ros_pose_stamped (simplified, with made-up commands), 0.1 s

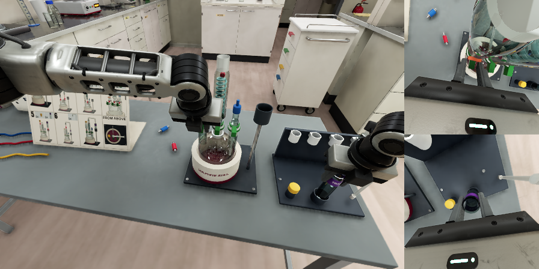R 440 -295 112, 24 -5 -97, -21 -98 0, 31. L 495 68 202, 47 -2 -88, -3 -100 0, 24. Base. Head 8 42. Camera 123 12 515, 74 10 -67, 14 -99 0
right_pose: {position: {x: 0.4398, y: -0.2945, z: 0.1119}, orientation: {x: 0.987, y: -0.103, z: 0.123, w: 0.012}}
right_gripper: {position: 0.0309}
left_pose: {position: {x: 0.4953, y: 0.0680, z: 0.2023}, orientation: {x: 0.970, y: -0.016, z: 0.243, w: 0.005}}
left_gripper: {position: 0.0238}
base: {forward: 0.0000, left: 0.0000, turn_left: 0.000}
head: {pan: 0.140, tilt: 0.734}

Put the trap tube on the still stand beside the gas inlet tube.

right_pose: {position: {x: 0.4398, y: -0.2945, z: 0.1199}, orientation: {x: 0.987, y: -0.102, z: 0.124, w: 0.012}}
right_gripper: {position: 0.0002}
left_pose: {position: {x: 0.4882, y: 0.0680, z: 0.2023}, orientation: {x: 0.970, y: -0.016, z: 0.243, w: 0.005}}
base: {forward: 0.0001, left: 0.0000, turn_left: 0.000}
head: {pan: 0.138, tilt: 0.733}
